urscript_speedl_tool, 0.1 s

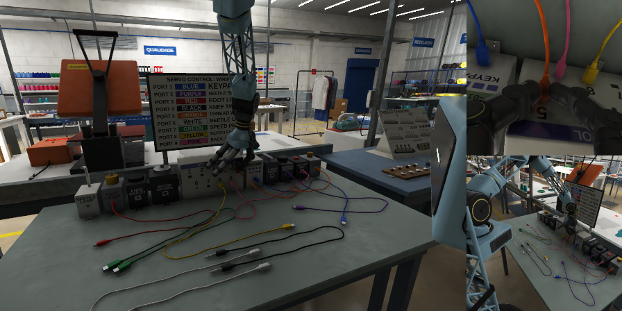R 19 330 889, -10 98 16, -87 -1 -49, 5, tips 0 -15 175, 30 124 158, 0 13 177, -30 126 156. Camera 451, 0 30 95, 100 1 0

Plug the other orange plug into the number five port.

speedl(in_tool([0.125, 0.026, -0.099, -0.06, 0.01, -0.30]), a=5)
rq_move(243)
set_thumb([0.000, 0.000, 0.000])
set_index([0.000, 0.000, 0.000])
set_middle([0.000, 0.000, 0.000])
set_ring([0.000, 0.000, 0.000])
